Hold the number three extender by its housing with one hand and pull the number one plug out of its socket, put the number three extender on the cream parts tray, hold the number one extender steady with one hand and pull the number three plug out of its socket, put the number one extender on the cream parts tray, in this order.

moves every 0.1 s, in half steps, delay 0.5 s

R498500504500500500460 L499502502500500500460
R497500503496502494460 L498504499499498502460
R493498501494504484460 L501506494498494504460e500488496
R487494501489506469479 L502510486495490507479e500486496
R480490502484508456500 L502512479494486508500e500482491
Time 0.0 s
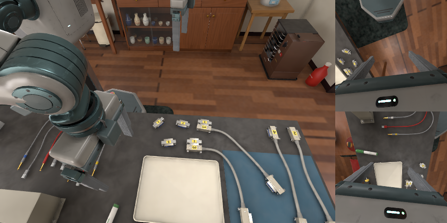C554 R466603283500600500527500596128e387504280 L510601409500600500527500596128e512551492

R476488505485508450500 L502514475493484510500
R483490508492506453500 L506516472493484512500
R490494509498502460500 L506518472493482512500
R494498508502498466500e411576485 L508518471491482511500
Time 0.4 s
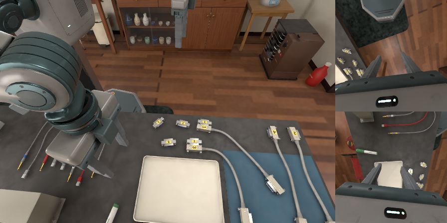C554 R466602283505600498529501596067e384504279 L510602408498600500526501597067e512551492

R497500512508494466500e422550499 L510520467490478513500
R499500517513488466500e432518510 L509524460489476515500
R504502521518484464500e437508514 L509526454488472519500
R511508524522476464500 L510530448486468522500
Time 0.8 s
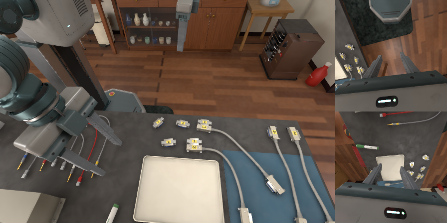C554 R462600283532594490533498594067e362512275 L511604403492600495517506598067e512550491

R520514528527472464500 L514532443485464524500
R533516530528468466500 L516532437485464524500
R544518534527466468500 L516532437485464524500
R558524543524462471500 L516532437483464523500
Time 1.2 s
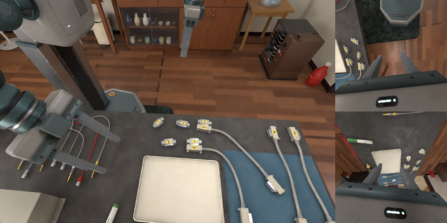C554 R462600285551586497527487595067e347522274 L513607397485598489503512599067e512554489

R573532553519456471500 L516532437483462523500
R591542566512450477500 L516532437483462523500
R604550572504448482500 L516532437485462524500
R613556576491448490500 L519530436483462523500
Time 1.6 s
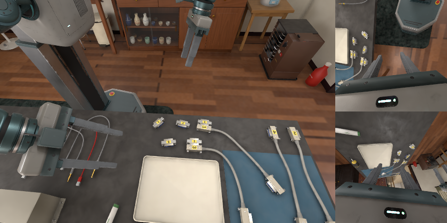C554 R466602289566572520507468595067e340528275 L515612387474594477480519596067e512561485

R614560574477448497500e671648507 L520532439483462523500
R613562571463450506500 L518530438483464525500
R611562566451450512500 L520528439483464525500
R603560560443450516500 L520530439484462526500
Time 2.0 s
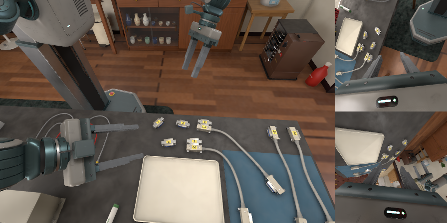C554 R479608298567558545476459588067e347551270 L518618375468587462457522587067e511569481

R594558550435450520500 L521530437485462524500
R579550539431452522500 L521528437485462524500
R568544530428454525500 L521528437483462523500
R557536520428454525500 L521528437483462523500
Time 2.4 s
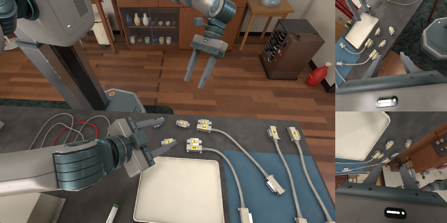C554 R499619310552564556449471581067e374578270 L522623364466578447436521573067e509577477

R550532515427454527500 L522528440483462523500
R544526510427454527500e643448586 L520528443486466522500
R538522508429456528500 L520524450487468520500
R531516503432458527500 L518522460488472517500
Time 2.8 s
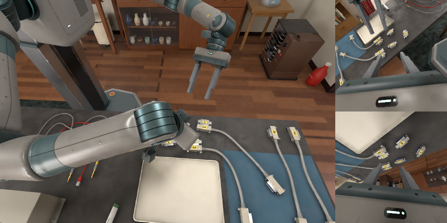C554 R515629319528587541428491568067e409583278 L526628353468567434418516556067e506586473

R528512501439462526500 L513516466490478513500
R522510501451468522500 L510512476493484510500
R514506502465478515500 L505506483495488507500
R504504500481488509500
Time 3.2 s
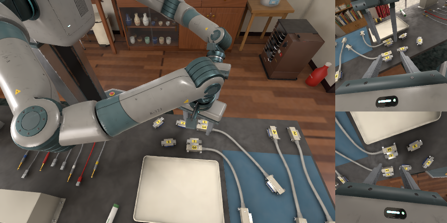C554 R524634322506600506412503547067e436577291 L530633343474557422407507536067e502593468

R500502500 L499502497
hold
hold
hold
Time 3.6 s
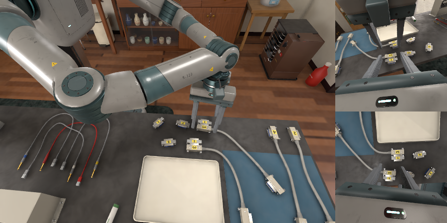C554 R529636322494596472403501525067e453571307 L532636337480551416403501524067e499598465

hold
R497502503 L497500503
R496502505
hold
R498502504 L498500504
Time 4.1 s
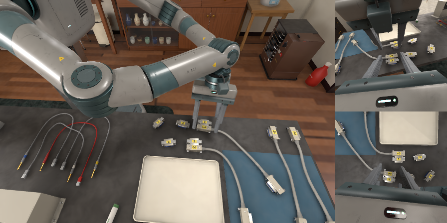C554 R530636322493594467402500522067e456571310 L533636336481550415402500521067e499599464

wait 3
R498512504 L496510498
R500524504 L496522494
R499538506 L497536488
R502544505 L497540486
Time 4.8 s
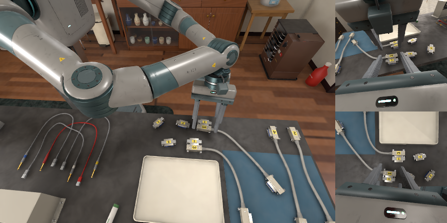C554 R530637322493594467402500522067e456571310 L533636336481550415402500521067e499599465

R501542507 L497540488
R502536505 L494532489
R500522504 L496520494
hold
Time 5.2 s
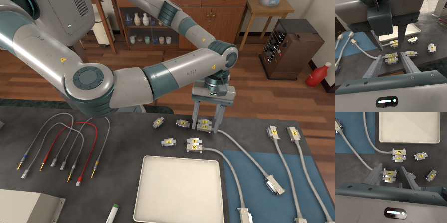C554 R530639323492594467402500522067e456572311 L532638335481550415402500522067e498600464

L499502502
hold
hold
hold
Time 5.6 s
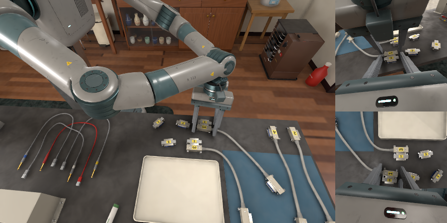C554 R530646323492594467402500522067e457576313 L532645333481550415402500522067e496602460

hold
R497498501
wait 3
R499500502500498500460 L497500501500500500460
R499500502500498500460 L497500501500500500460
R499500502500500500460 L497500501500500500460
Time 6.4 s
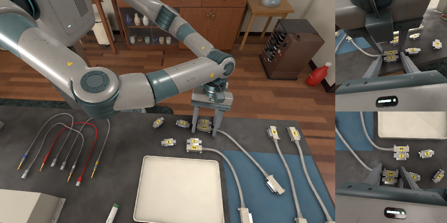C554 R530647323493594467402500522067e457576313 L532645332481550415402500521067e495602459

R499500502498500499490 L497500503500502500490
R498498504498500499490 L497498503500502500490
R499490506500500500490 L499490508500500500490
R500480509 L500480511500500500500
R501474507 L501474513
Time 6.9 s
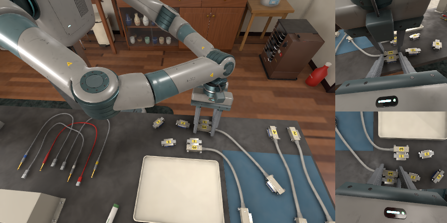C554 R530646323493594467402500521054e457576313 L532645332482550415402500521054e495602459

R498476499 L499476513
R495484487
R493492471 L499494508
R490498458
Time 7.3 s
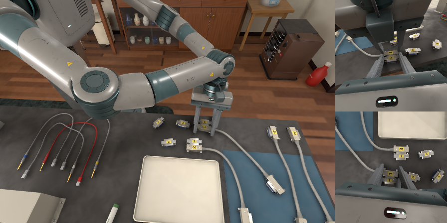C554 R530646324493594466402500521054e457576313 L532645333481550416402500522054e495602459

R488502451
R493510471 L505504524
R498518495 L507504534
R505524528 L505498528
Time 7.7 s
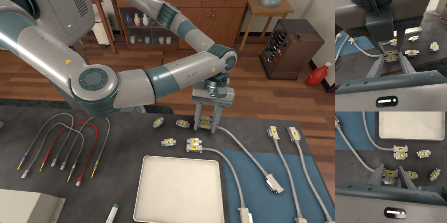C554 R530642325493594468402500521054e457574312 L532641334482550415402500521054e497601461

R505524533 L501500518
R501518518 L501500513
L499500506
R498504504
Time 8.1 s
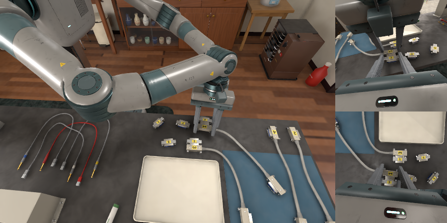C554 R529642319493594468402500521054e455574309 L532641333481550415402500521054e497601461

hold
hold
R499500502
R499500502500500500513
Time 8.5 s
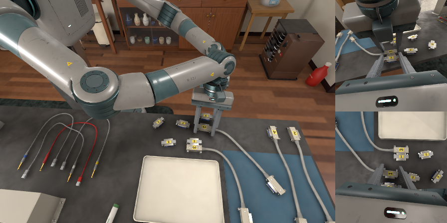C554 R530646323492594467402500521054e457576313 L533641337481550416402500522054e498601464

hold
hold
hold
R497492501
R496478498
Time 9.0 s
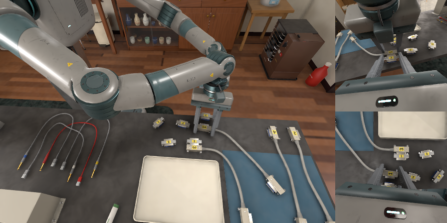C554 R530646323492594467402500521054e457577313 L533641337481550416402500522054e498601465

R495458491e501470492 L497492501
R494436480498498499500e500458485 L495478496
R491422461498494499500e489450471 L485470478500496500500
R485420439500490500500e478452460 L471474450500490500500
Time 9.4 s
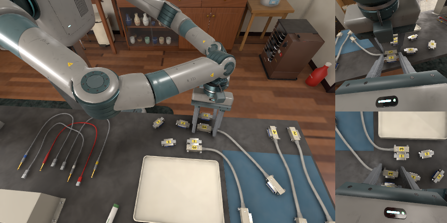C554 R530646323492594467402500522067e457577313 L533641337481550416402500522054e498601465

R481424420500488500500e469452451 L457484423500484500500
R477430407500488500500 L450494404500480500500
R479434408500488500500 L445498395498478499500
R480440415500488500500 L443500395498478499500
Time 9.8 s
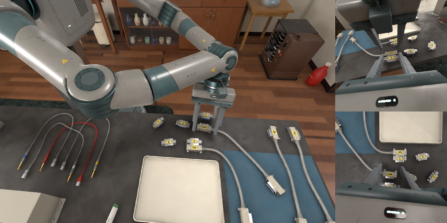C554 R530639321493594466402500521067e456573311 L533639337481550415402500522054e498601465

R484448432500490500500 L442498394498478499500
R487462449500492500500 L442498394500478500500
R492474468 L442498394501476498500
R494488484 L443500395501476498500
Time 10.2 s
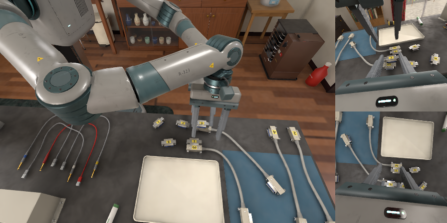C554 R527626307495594466401500514067e451565302 L526636323489550414401499513054e497598459

L449508406499478497500
L458526425498484499500
L473540451498488499500
L486546477
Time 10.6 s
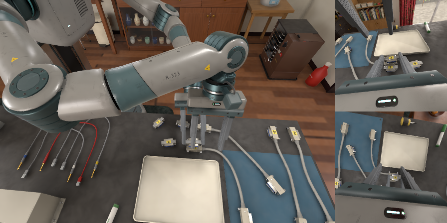C554 R525617296498594466400500508067e445560296 L517636304500550414400499500054e493596446

L494536493
hold
L498508504
R499500502500498500500
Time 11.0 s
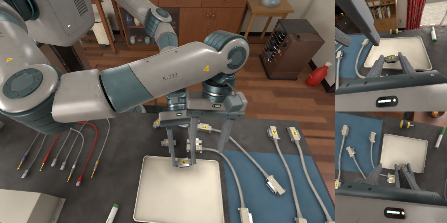C554 R524616294498594466400500508067e444559295 L509639288510550414401500488054e485593431

hold
hold
L497500503502500501513
hold
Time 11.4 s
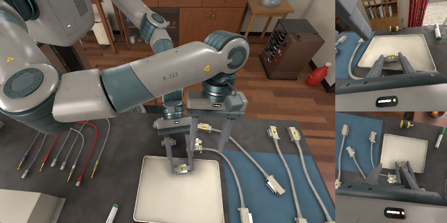C554 R524616294498594466400500508067e444559295 L508644286512550414401500486054e480596426

hold
hold
L498496506
L498482504
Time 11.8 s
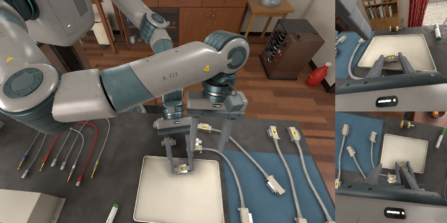C554 R524616294498594466400500507067e444559295 L508644286512550414401500486055e480596426

L500468509
L510458528500506500500
R497502503 L521460557500512500500
R495512507 L537474586500518500500
R493528512 L542490603500522500500
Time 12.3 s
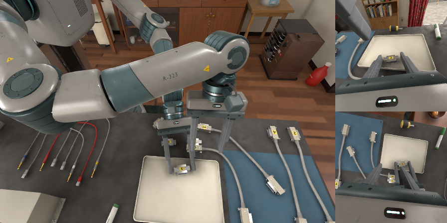C554 R524616294498594466400500507067e444559295 L508644286512550414401500486067e480596426

R488552519 L545498607500524500500
R483572525 L541502601497522501500
R479584528 L531502583497518501500
R479584528 L523502562500514500500
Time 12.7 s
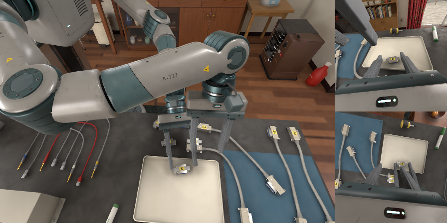C554 R524616294498594466400500507067e444559295 L510638290510551414401500489067e485594430

R483568523e500530504 L511500535500510500500
R488550519e504518506
R493528512
R495512507500500500500
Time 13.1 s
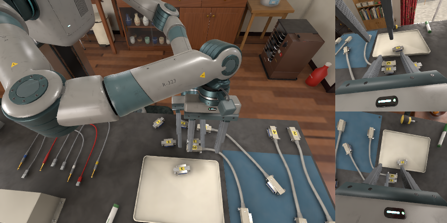C554 R523624297498594466400500507067e443563294 L517637307499551414400500501067e494595446

hold
hold
R498510504 L498508499
R498520506 L498518495
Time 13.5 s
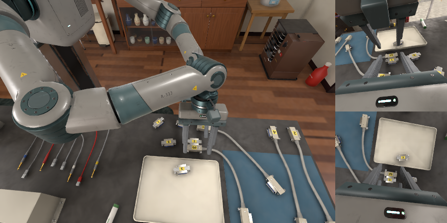C554 R520636300498594466400500507067e442570294 L520638314493550414400500508067e495597453

R499532508 L498528490
R499538508500502500500 L498534488
R499538508 L498532490
R499530508 L499526493
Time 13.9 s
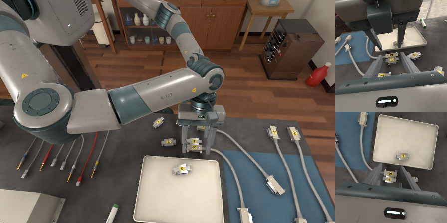C554 R520638301498594466400500507067e441570294 L520638315493550414400500508067e495597453

R499520506 L497514497
hold
hold
hold
